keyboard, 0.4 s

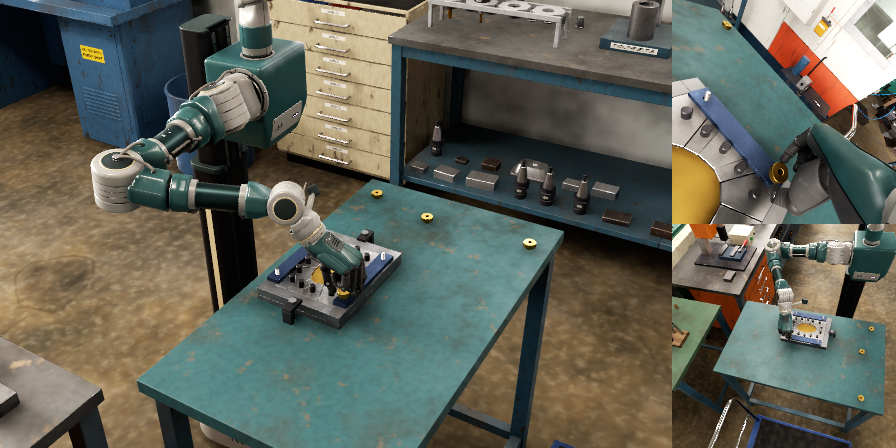R -8 932 1228, 0 100 0, 96 0 -29, 19, tips 15 23 124, 15 71 126, 6 44 74, -10 40 66, -21 39 60. Base. Camera 993, -1 53 85, 100 3 0

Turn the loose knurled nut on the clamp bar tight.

> f1 e1 x8 thumb 0 5 0 index 0 -6 0
